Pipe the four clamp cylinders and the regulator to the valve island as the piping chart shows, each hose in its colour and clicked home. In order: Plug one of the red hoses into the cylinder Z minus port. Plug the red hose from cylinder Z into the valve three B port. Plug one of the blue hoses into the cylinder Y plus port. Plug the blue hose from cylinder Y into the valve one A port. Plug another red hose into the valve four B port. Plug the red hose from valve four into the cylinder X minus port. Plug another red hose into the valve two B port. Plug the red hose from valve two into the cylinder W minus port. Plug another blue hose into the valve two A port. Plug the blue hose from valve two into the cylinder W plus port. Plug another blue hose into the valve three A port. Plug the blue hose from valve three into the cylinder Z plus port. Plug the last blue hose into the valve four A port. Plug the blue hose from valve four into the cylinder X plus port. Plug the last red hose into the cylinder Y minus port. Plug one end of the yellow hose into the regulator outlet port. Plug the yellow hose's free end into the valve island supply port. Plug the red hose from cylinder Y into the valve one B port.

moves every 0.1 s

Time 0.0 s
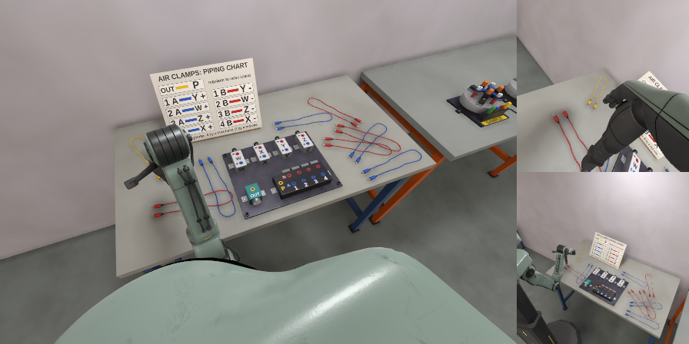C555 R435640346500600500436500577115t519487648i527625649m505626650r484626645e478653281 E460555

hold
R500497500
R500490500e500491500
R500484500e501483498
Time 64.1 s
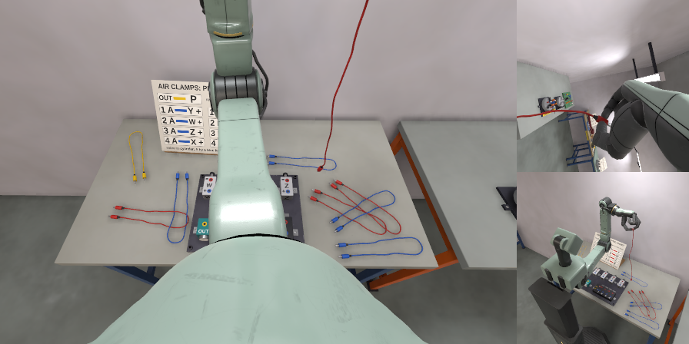C556 R550515345560566455578462549001t524541629i525568630m508554576r486552567e493571345 E500556

hold
hold
hold
R502500501
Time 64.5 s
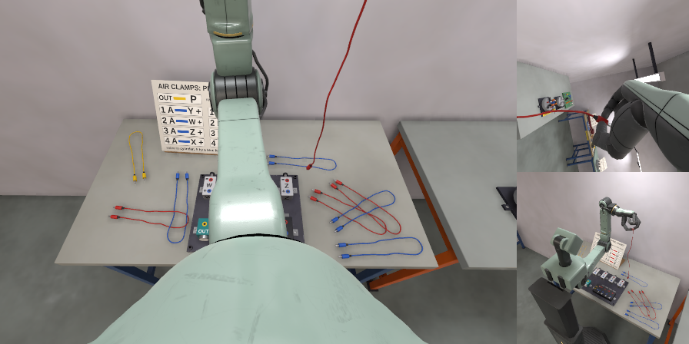C556 R550515345560566455578462549001t524541629i525568630m508554576r486552567e493571345 E500556

R504500502500499500500
R512500507500498500500
R521501512500496500500
R526504514500495500500
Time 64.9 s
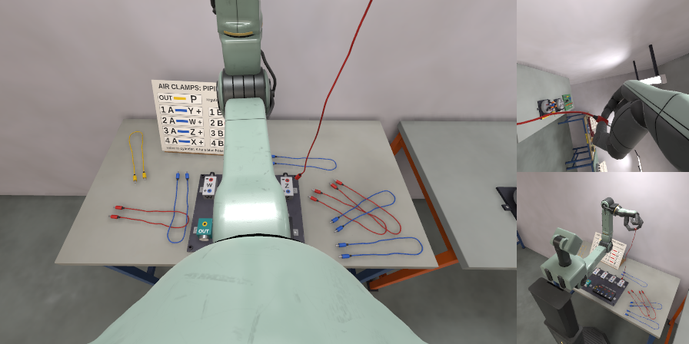C556 R555515349562565457577462552001t524541629i525568630m508554576r486552567e498571346 E500556

R527507515500495501500
R528509516499495501500
R529511517499494501500
R531512519499494501500
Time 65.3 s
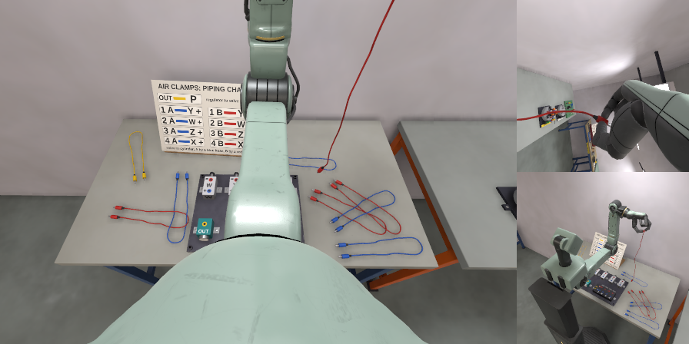C556 R568519356564566460573464558001t524541629i525568630m508554576r486552567e509573345 E500556

R534513520500493501500
R539514522500492501500
R542514524499492502500
R544514526499492502500
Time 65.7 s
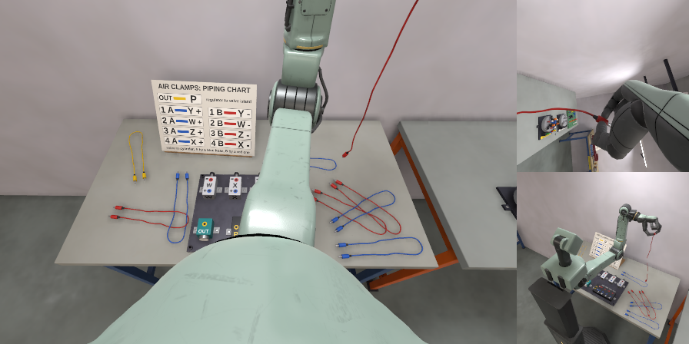C556 R582524365566566465568466565001t524541629i525568630m508554576r486552567e523577343 E500556

R545514527499491501500
R546514527499490501500
R545514526500490501500
R543513524500491501500
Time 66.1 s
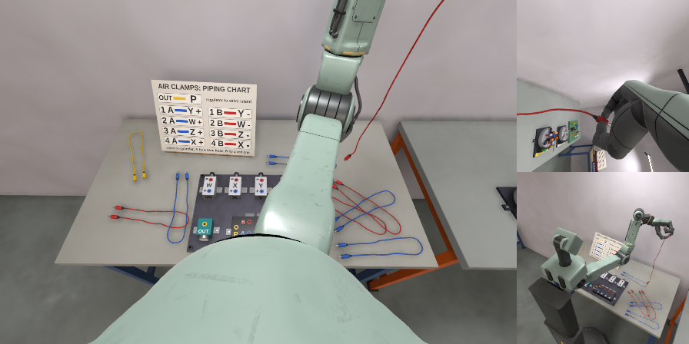C556 R605531379569567472559470575001t524541629i525568630m508554576r486552567e538578339 E500556

R540513523500492500500
R536514522500492500500
R532514520499492501500
R527514518499493501500
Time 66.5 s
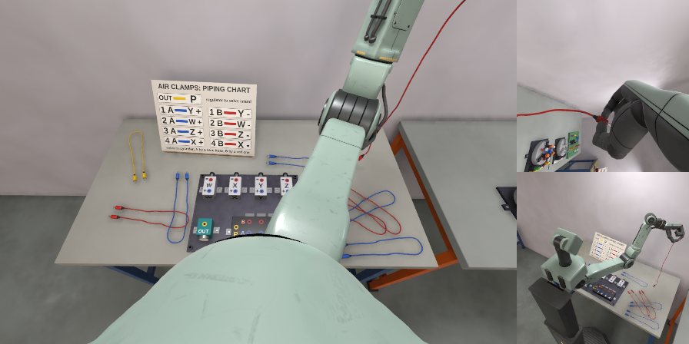C556 R622537389570568478551473582001t524541629i525568630m508554576r486552567e548577334 E500556

R521516515500494500500
R514518513500494500500
R508520511500495500500
R501523508501496500500
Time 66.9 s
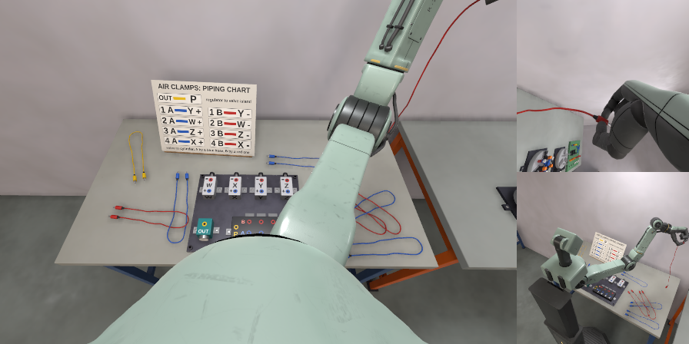C556 R629545395571568483545475586001t524541629i525568630m508554576r486552567e552580332 E500556

R496526506501496500500
R492528504501496501500
R488530502500497502500
R481532499500497503500
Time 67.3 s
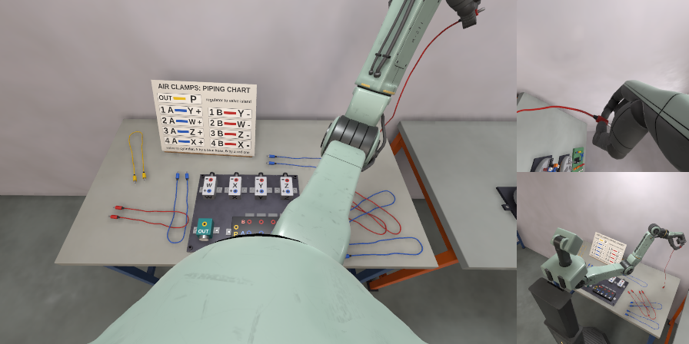C556 R626558397571569487541475588001t524541629i525568630m508554576r486552567e550591330 E500556

R473534497500498503500
R465535495500498503500
R457536493500498504500
R453536492500498504500
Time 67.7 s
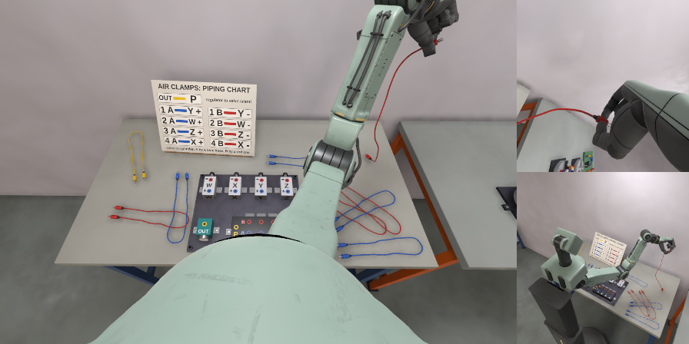C556 R613572395569572491538475589001t524541629i525568630m508554576r486552567e542607326 E500556

R452536492500498504500
R453535492500499505500
R453535491499499505500t500509496
R455536490499497506500
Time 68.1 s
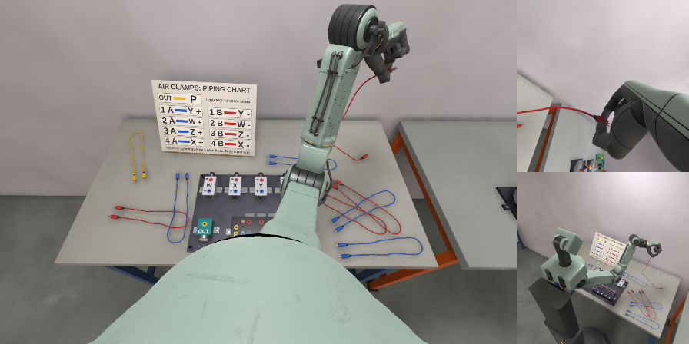C556 R589590391564577494536477590001t524541629i525568630m508554576r486552567e529622321 E500556

R458535488499496508500
R463534484499495510500
R468534482500494512500
R474534480499492514500
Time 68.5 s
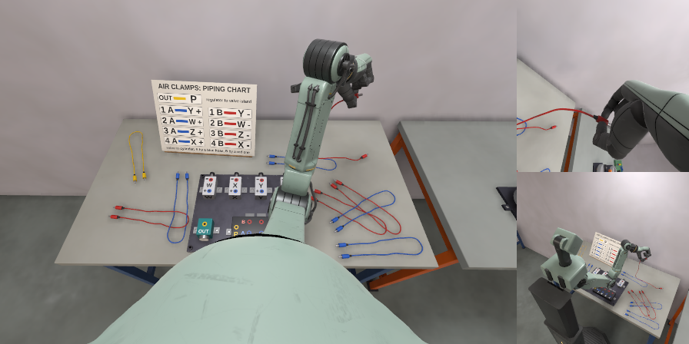C556 R572606385554584499531481593001t524541629i525568630m508554576r486552567e523634312 E500556

R480535478499492516500
R489535479499493515500
R499536481498493513500
R510537484498494512500
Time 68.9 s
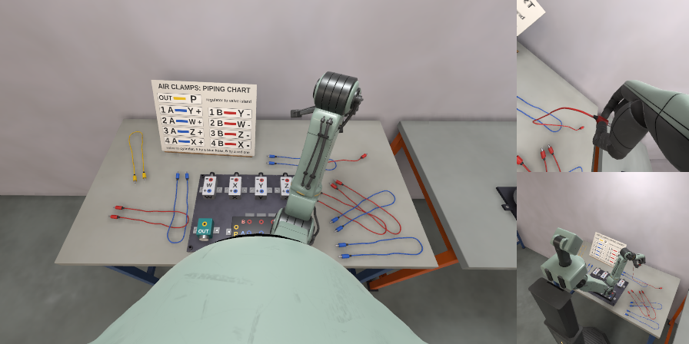C556 R565622376535594503523488597001t524541629i525568630m508554576r486552567e526642301 E500556

R519538486499496510500
R526538488499497508500
R529539489499497508500
R530540491499497507500
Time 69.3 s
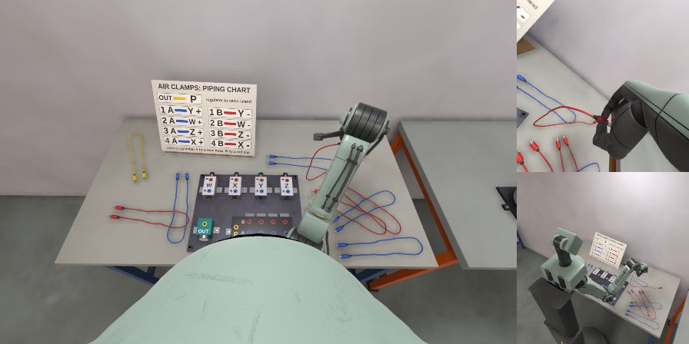C556 R575640370522598503518493598001t524541629i525568630m508554576r486552567e531648289 E500556

R530541495500497506500
R529541499500497506500
R529542502499497505500
R528543505499498505500
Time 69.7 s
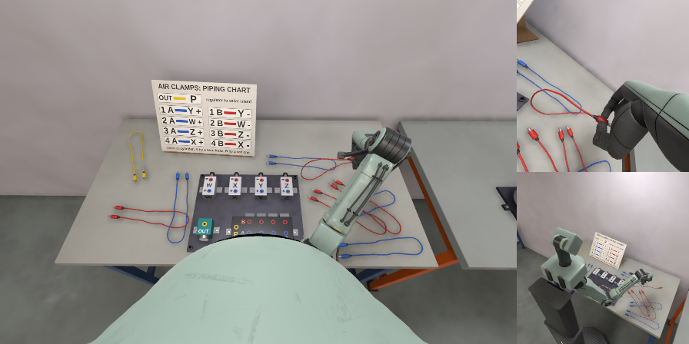C556 R588658370512599502514496599001t524541629i525568630m508554576r486552567e535649283 E500556

R528543508500498505500
R529542509500498504500
R529542508500498504500
R528540507500498503500
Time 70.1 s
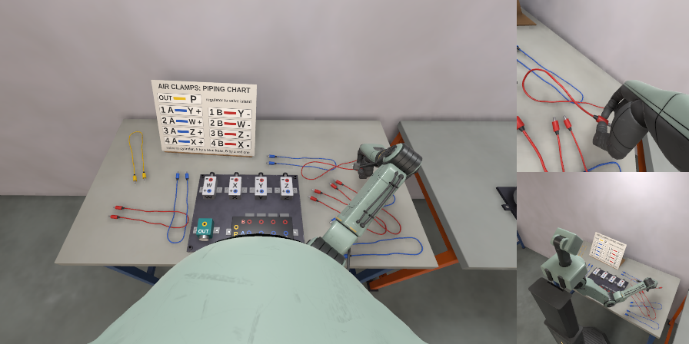C556 R600678373504600501511499599001t524541629i525568630m508554576r486552567e542646284 E500556

R528537505500498502500
R526533504500499501500
R524529502500500500500
R519524500
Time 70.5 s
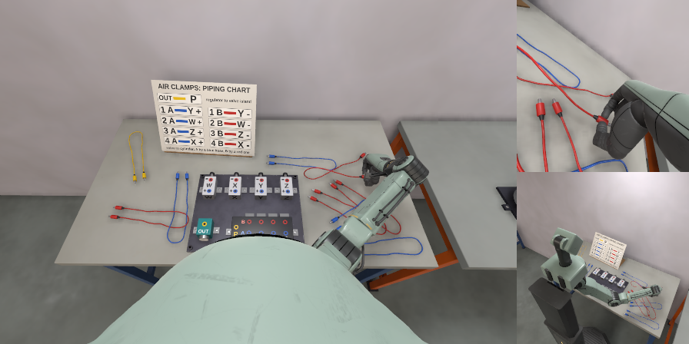C556 R611693374500600500509501600001t524541629i525568630m508554576r486552567e550640287 E500556

R515519499501500499500
R510515500
R505511500
R502507500
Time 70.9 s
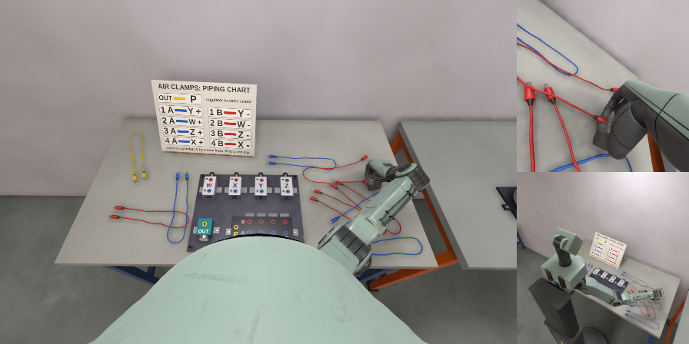C556 R616701374500600500509500600001t524541629i525568630m508554576r486552567e553638287 E500556

R501503501
hold
hold
hold
Rt500505498i501495497
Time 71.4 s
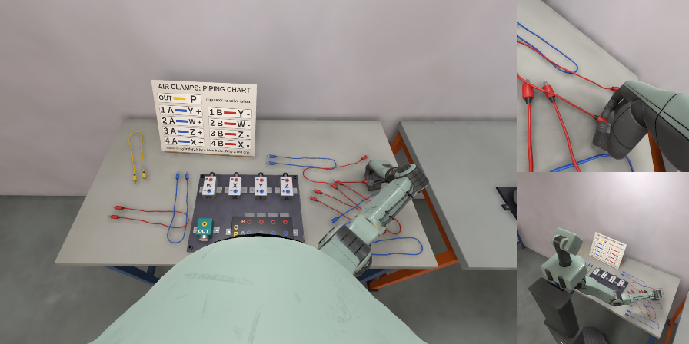C556 R617702374501600500509500600001t524541629i525568630m508554576r486552567e554638288 E500556

Rt501500500i500499500
Rt500499500i500501500
hold
Rt500499499i500501499
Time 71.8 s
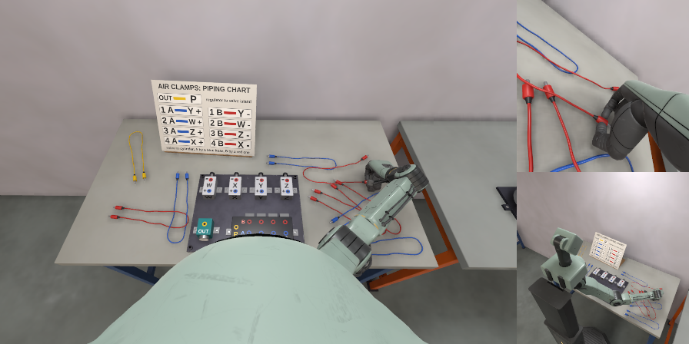C556 R617702374501600500509500600003t524540629i524569631m508554576r486552567e554638288 E500556

Ri500501499
Rt500495500i499505500m500500501r500500501
Rt499491501i499510500m500499506r500498505
Rt499494500m500498509r500499506
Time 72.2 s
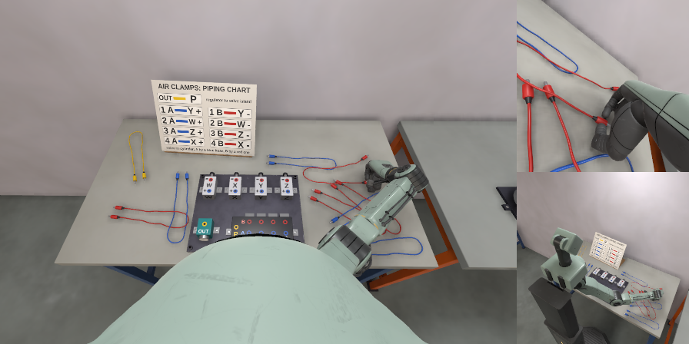C556 R617702374501600500509500600010t524535629i524574630m508554578r486551568e554638288 E500556

Rt499498500m500498509r500499506
Ri500501500m500500507r501499506
Rt499501500r501499506
Rm500500503r501498505
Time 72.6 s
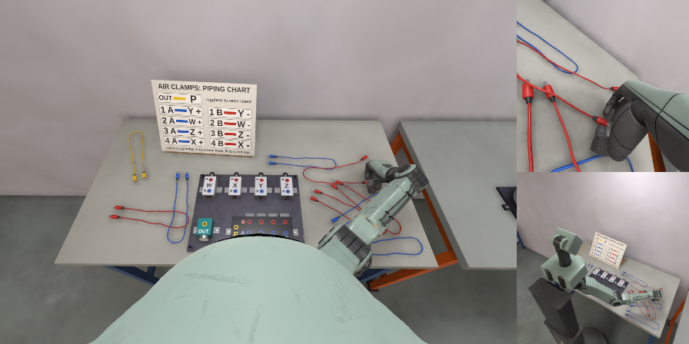C556 R617702374501600500509500600014t523533629i523579630m508553588r487549577e554638288 E500556

Rr500499503
hold
hold
R500497500
R500493500
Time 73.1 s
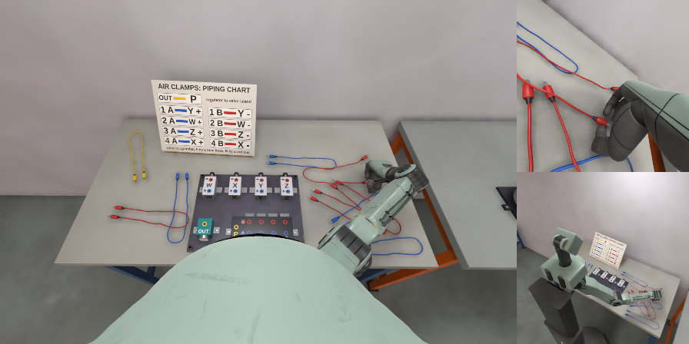C556 R617701374501600500509500600013t522533629i523579630m508552589r487548580e554638288 E500556

R502486499
R505479499
R508475499
R510475499
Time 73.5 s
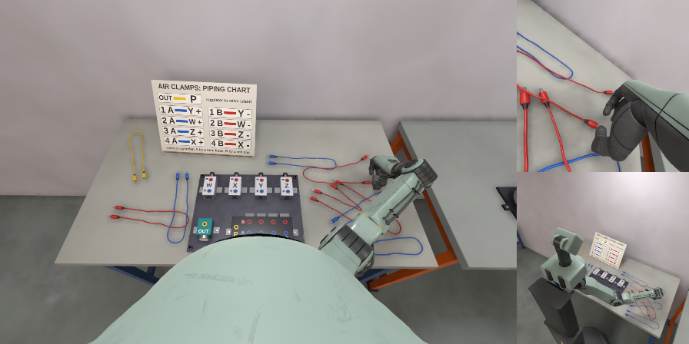C556 R619693374501600501509499600013t522533629i523579630m508552589r487548580e555637288 E500556

R510479499
R507486499
R504492500
hold
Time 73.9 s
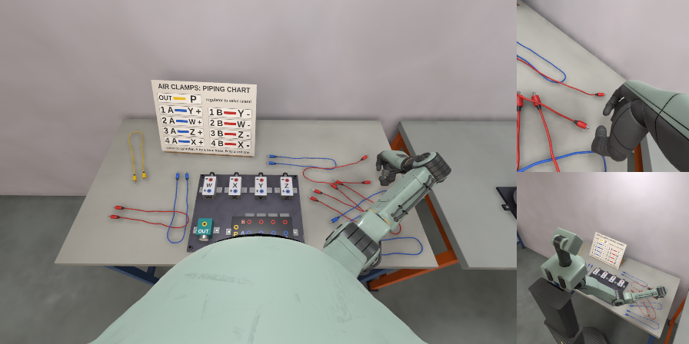C556 R622686374501600500509499600013t522533629i523579630m508552589r487548580e557635289 E500556

R500499500
hold
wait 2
Rt500500501i499501503
Rt501492510i498510513
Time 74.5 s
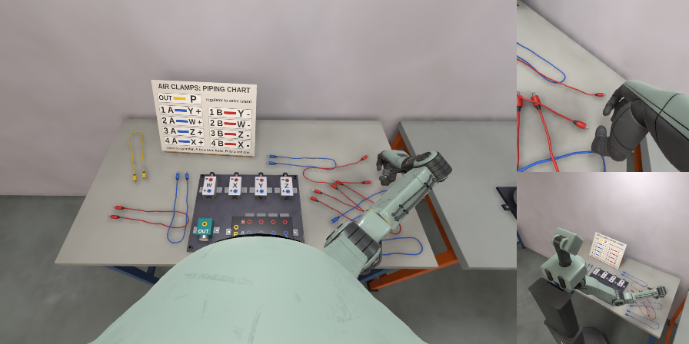C556 R622686374501600500509500600013t522533629i523579631m508552589r487548580e558634289 E500556

Rt500477519i496527519
Rt499464518i497537515
Rt498464509i499533505
Rt498476501i501516500
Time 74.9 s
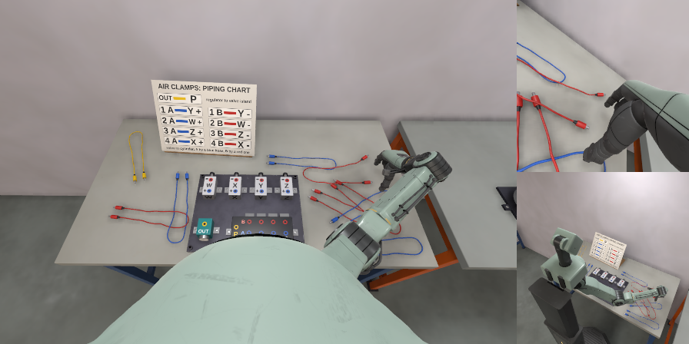C556 R622686374501600500509500600073t521494649i519621649m508552589r487548580e558634289 E500556

Rt498488498i500507498
hold
Ri500502499
hold
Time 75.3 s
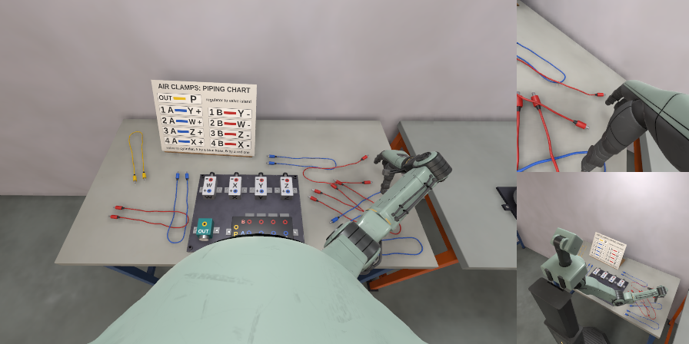C556 R622686374501600500509500600082t519487647i519625648m508552589r487548580e558634289 E500556

B495500500
B483500500
B470500500
R500497496 B462500500
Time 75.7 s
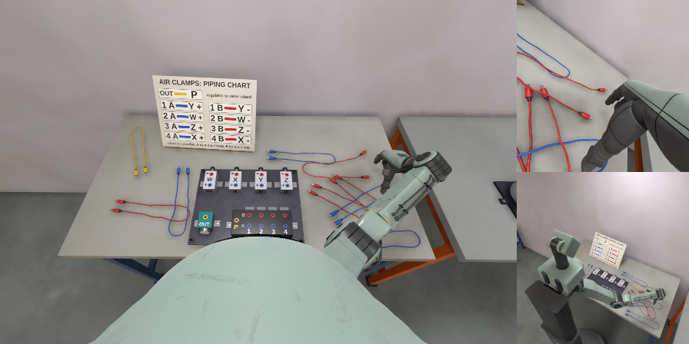C556 R622686373501600500509500600082t519487647i520625648m508552589r487548580e558634290 E500556

B462500500
B469500500
B483500500
hold
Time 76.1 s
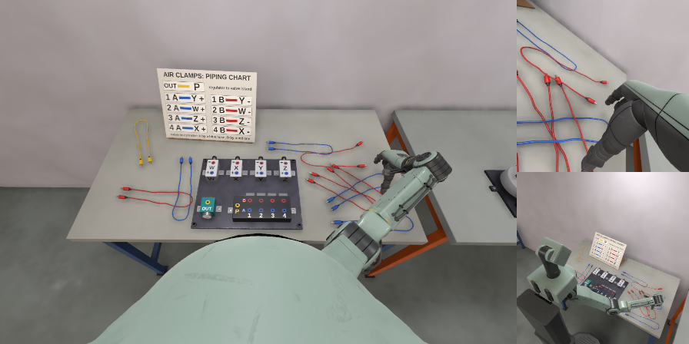C556 R622685375501600501509499600082t519487647i520625648m508552589r487548580e558635290 E500556

hold
hold
hold
hold
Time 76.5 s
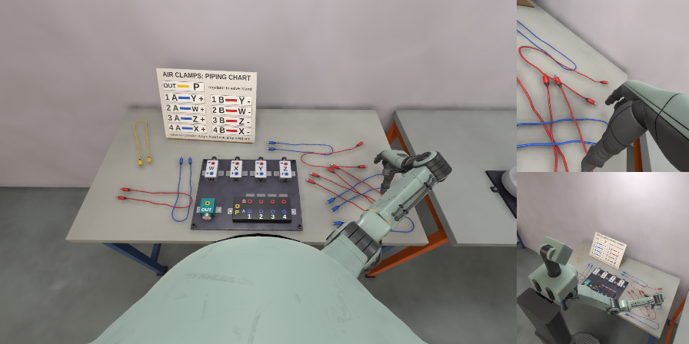C556 R622686374501600500509500600082t519487647i520625648m508552589r487548580e558634289 E500556

R499499502500499499500t500501501i500494502
R498499507500499497500t500504501i500489502
R497497511500498496500t500508501i500487501
R496495514500497494500t500510501i500488500
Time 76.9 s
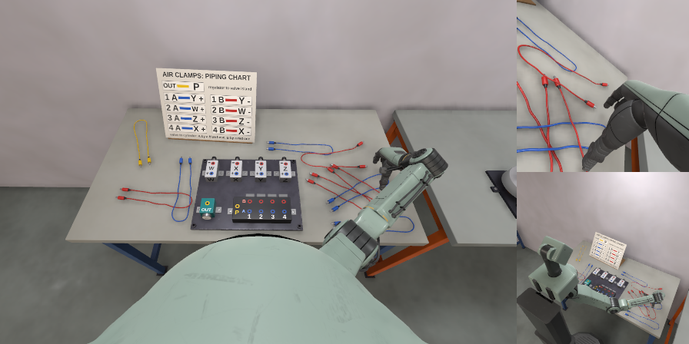C556 R621685377506600500506499600071t519491648i520612650m508552589r487548580e557634289 E500556

R495492518500496491500t500511501i499490500
R494491522500495490500i499490500
R493491524501495490500t500506499i500489500
R493492523501496490500t500503498i500489500
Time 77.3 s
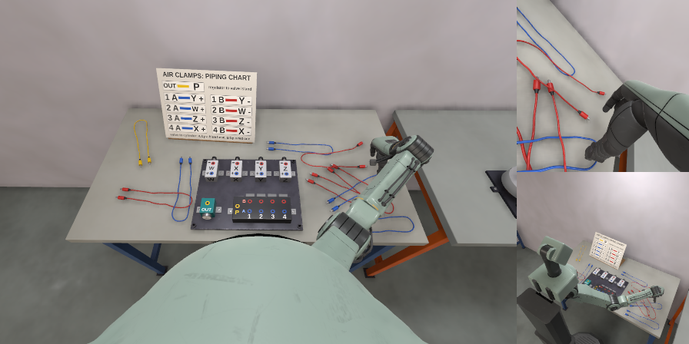C556 R619681387520598502499498600054t519503649i519599650m508552589r487548580e554634294 E500556

R495494519501496491500t500506499i500489500
R496494515501496492500t500508500i500489500
R497496511501498495500t500510500i501489500
R498498507501499497500t500511500i501489500
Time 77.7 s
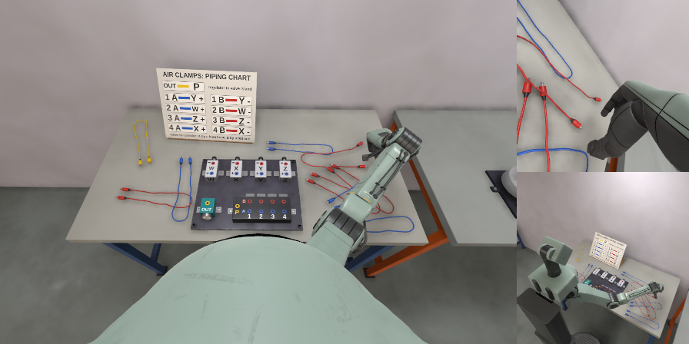C556 R618679393530595504495497600038t519512649i520586650m508552589r487548580e551633297 E500556

R499499503t500511500i501490500
Rt500511500i500495500
Rt500511500i500496500
Rt500511500
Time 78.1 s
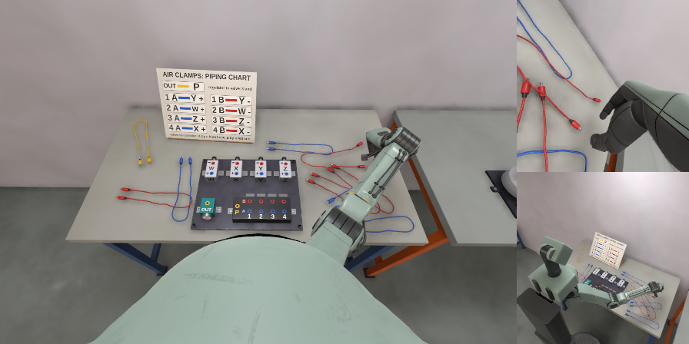C556 R618679394530595504494497600021t519525649i520578650m508552589r487548580e550633297 E500556

Rt500511500
Rt500502499i500496499
Rt500506498i501491498m500500498r500500498
Rt500502500i500501500m499500500r500500501
